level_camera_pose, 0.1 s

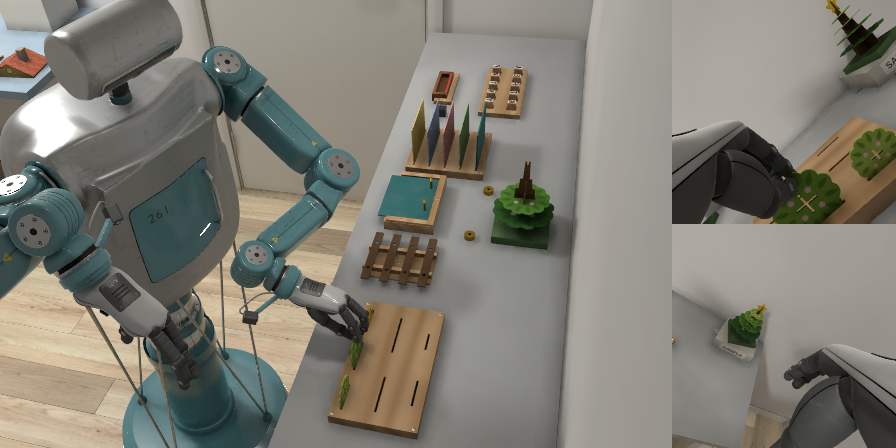R -295 742 613, 0 100 0, 81 0 -59, 96, tips 15 -12 123, 21 106 124, 4 106 125. L -63 1052 891, 41 90 -12, -87 43 25, 0, tips 18 -51 120, 22 -62 128, 4 -63 126. Base. Camera 1133, -6 66 75, 100 8 0
R426686403500600500581500441096t500500500i500500500m500500500 L484763473541590488413543525000t500500500i500500500m500500500 B500500500

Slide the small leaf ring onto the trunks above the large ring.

L485762473541591489413542526000t500491496i500507499m499503498
